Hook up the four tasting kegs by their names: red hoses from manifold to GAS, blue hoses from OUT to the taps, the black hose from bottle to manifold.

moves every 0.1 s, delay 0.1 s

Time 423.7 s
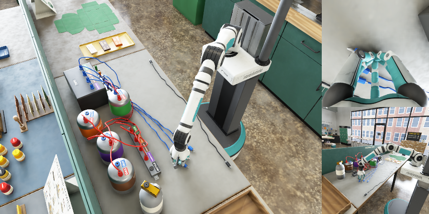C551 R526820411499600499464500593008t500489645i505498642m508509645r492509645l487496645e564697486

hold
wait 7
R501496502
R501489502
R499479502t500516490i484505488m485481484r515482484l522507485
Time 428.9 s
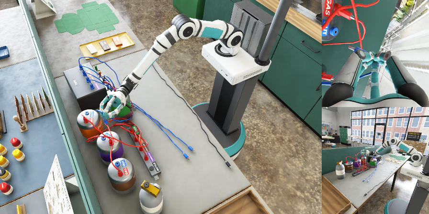C551 R432749435457500410458412520008t500489646i504498642m507508645r491509645l487496645e530684527

R492512483
R493508485t500509495r510491493
R494505487
R495503489
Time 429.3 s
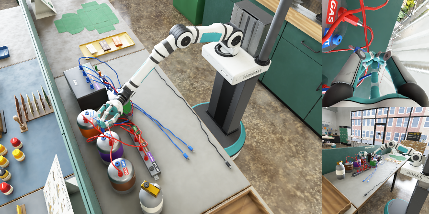C551 R429755428457500410458412520008t500489646i504498642m508508646r490509646l487496646e528694523

R497501495
hold
R501498502
hold
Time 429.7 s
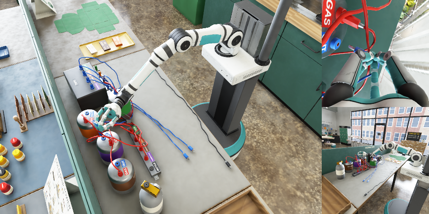C551 R427757424457500410458412520008t500489646i504498642m508508646r490509646l487496646e527698521

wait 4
Ri495502497
hold
hold
R501505505
R501510508
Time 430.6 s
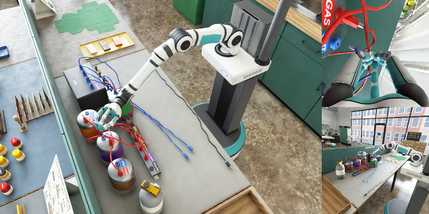C551 R427757424457500410458412520008t500489646i504498642m508508646r490509646l487496646e527698521

R501510506
R501506502
R501505501
R501505501
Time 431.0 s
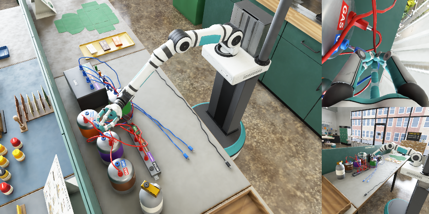C551 R427761426457500410458412520008t500489646i504498642m508508646r490509646l487496646e527700522

R502507499
R503507496t500508495
R502507496t500509495i494502496m491490492r510490492l513503493
R501507498t500511493i492503494m489488490r511488490l515504491
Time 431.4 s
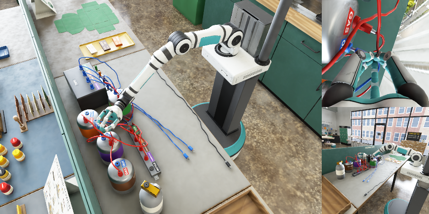C551 R428763425457499410458412521008t500489646i504498642m508508646r491510646l487497645e526702521

R502507501t500512492i489504492m488486488r513485488l517504489
R503507503t500514491i487504490m486483486r514483486l520505487
R503507504t500515490i484505489m485481484r516481484l522505486
R501508505t500518488i482505486m483479481r517478481l524506483
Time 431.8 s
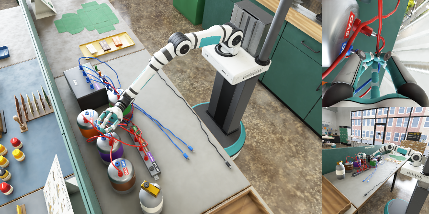C551 R428764424457499410459411521008t500490645i505499642m508509646r491510646l487498645e527703520

R498504504
R498504502t500517488
Rr517479481
R502504500t500517489r517479482
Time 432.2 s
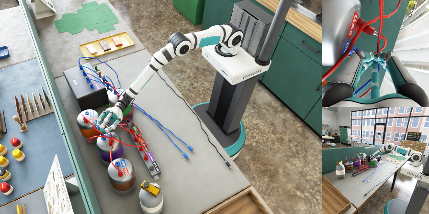C551 R428765425457499410458411521008t500490645i504499642m508509646r491510646l488498645e526704521

hold
hold
Rm484479482
Ri483505487m484480482l523505484
R501505502502500499500t500516489
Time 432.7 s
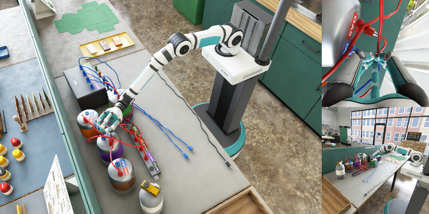C551 R428765424457499410458411521008t500490646i504499642m508509646r491510646l488498645e526704520

R502509501508500496500m484480483r516480483l522505485
R503514500515500494500i484505488
R503518499519500493500t500515490
R503523500520500492500
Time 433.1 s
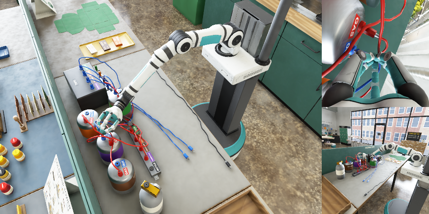C551 R428766423458513410455411509008t500491645i505500642m508510646r491511646l488499645e527700520

R503526501519500492500m485480483r515479484l521503486
R503529501518500492500r515479484
R503527500515500493500t500512492i484502489m485479483r514479484l519498488
R504529501512500494500t500510493i484501489m484479483l518497489
